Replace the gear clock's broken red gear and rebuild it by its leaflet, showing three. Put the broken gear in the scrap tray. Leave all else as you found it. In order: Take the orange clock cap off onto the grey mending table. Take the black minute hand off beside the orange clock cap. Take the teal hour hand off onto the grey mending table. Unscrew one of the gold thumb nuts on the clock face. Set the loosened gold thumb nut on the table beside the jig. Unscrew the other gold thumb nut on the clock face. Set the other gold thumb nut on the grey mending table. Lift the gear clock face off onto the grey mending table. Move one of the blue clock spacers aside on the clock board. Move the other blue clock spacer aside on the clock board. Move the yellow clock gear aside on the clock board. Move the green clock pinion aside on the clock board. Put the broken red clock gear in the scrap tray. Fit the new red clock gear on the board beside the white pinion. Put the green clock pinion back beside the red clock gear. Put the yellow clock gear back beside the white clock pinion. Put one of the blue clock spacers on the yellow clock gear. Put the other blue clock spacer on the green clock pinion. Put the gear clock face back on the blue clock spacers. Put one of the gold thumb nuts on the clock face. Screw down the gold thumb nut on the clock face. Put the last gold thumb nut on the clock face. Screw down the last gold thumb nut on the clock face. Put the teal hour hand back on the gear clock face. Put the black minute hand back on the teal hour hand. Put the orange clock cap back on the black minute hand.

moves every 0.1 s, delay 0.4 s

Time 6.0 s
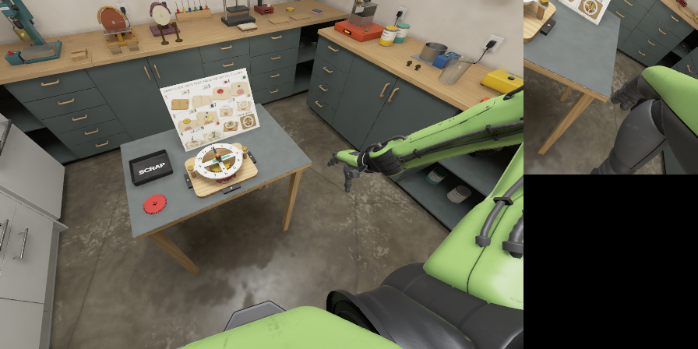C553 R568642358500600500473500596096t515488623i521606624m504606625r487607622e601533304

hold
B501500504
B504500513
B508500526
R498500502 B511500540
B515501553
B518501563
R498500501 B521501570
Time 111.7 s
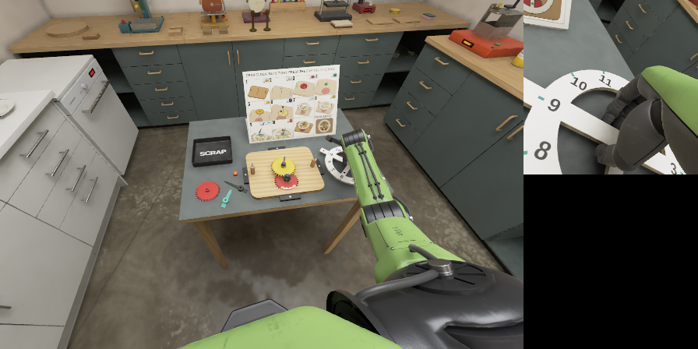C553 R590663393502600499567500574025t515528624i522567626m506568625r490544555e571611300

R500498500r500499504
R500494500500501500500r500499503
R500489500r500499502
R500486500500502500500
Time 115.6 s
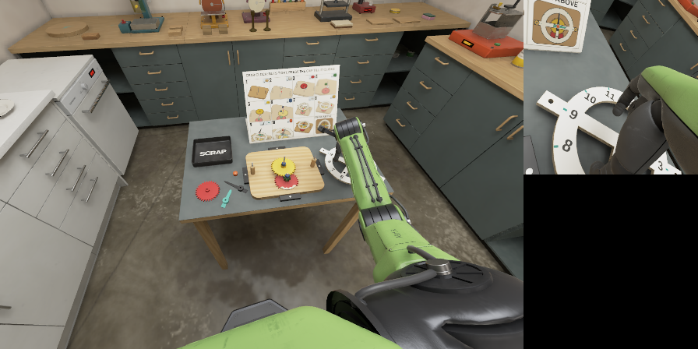C553 R578649391502600499563499578038t516510617i515581615m506544574r490540566e570613299

R465490495500490502500t501502498i501494499m500500501r500500501
R464494495500490502500t500501500m500500501r500500501
R464498495500489502500t500501500
R464500495500488501500t500502500
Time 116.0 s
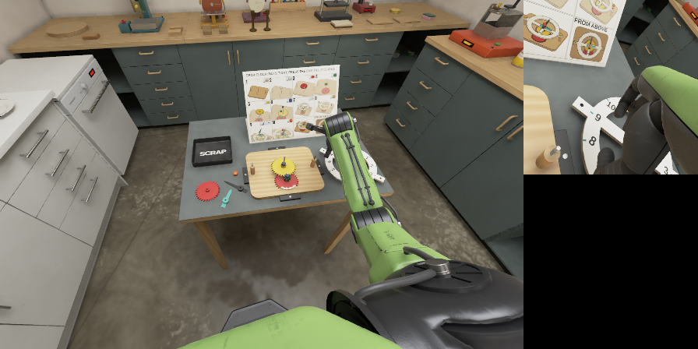C553 R565642389502600499551500586025t516519608i516575609m506544574r490540566e566615298

R465501495500487501500t501504499i501495499m500500499r500500499
R465501495500487501500t501501500i500501500m499500500r501500500
R465502495500487501500m500500501r501500500
R465501495500487500500i499503501m500500501r500500501
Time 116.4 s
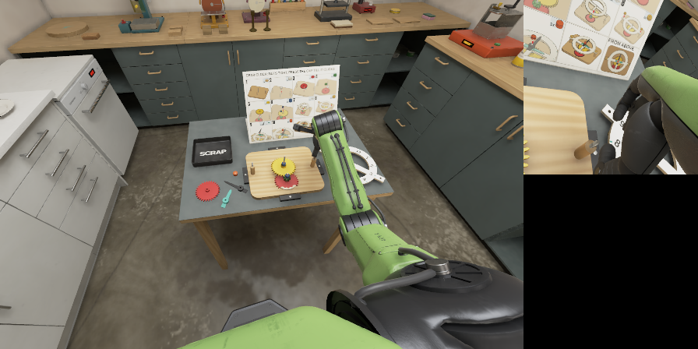C553 R550638387501600500538500592019t516523606i517569607m506544574r490540566e559618298

R466501495500487500500r499500500
R470506496500489500500
R476515497500491500500
R485524498500494500500
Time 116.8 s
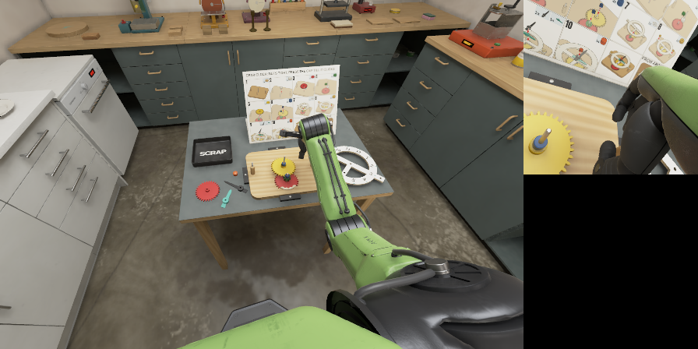C553 R536639385500600500521500598017t517525606i517569607m506544574r491540566e551621296

R493529499500497500500
R498528500
R500523499500499500500
R500514500
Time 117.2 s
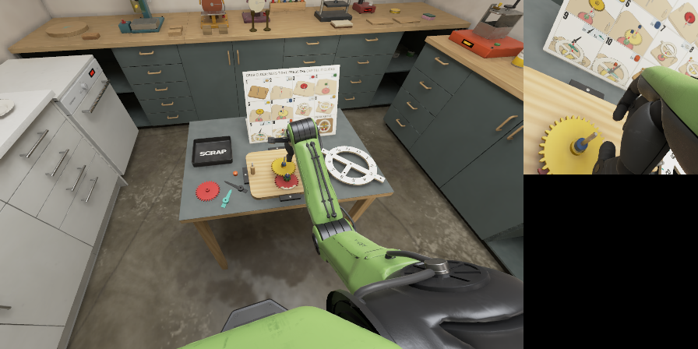C553 R525642383500600500505500600018t517524606i517570608m506544575r490540566e544623295

hold
hold
hold
R500502499
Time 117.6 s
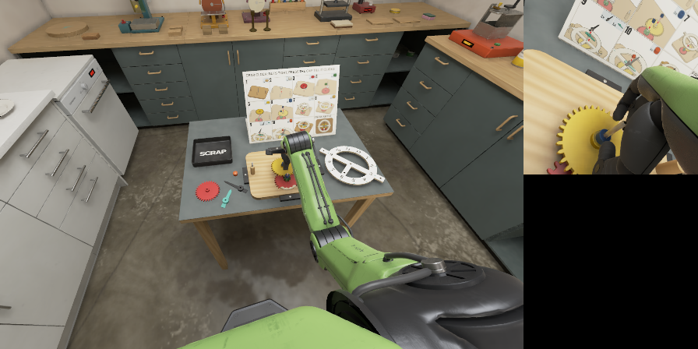C553 R523653383500600500501500600018t517524606i517570608m506544575r490540566e543625291

R500505499t500504500i501495500
R499506499t500505500
R499505499i501495500
R500503499i500495500
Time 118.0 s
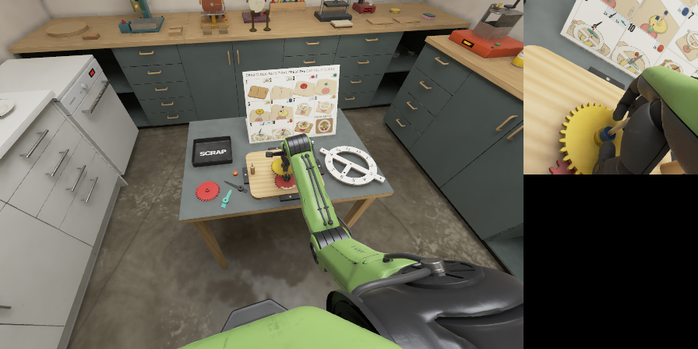C553 R523654383500600500501500600018t517524606i517570608m506544575r490540566e543626291

R500502500i500495500
Rt500501500i500495500
Rt500503500i500500499
R500500499500500500500t500504500
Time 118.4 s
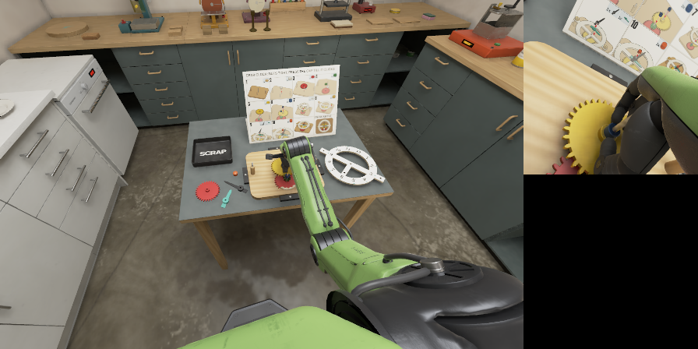C553 R523656382500600500501500600011t517529606i518565608m506544575r490540566e543626290

Rt500504500
Rt500503500
Rt500503500
hold
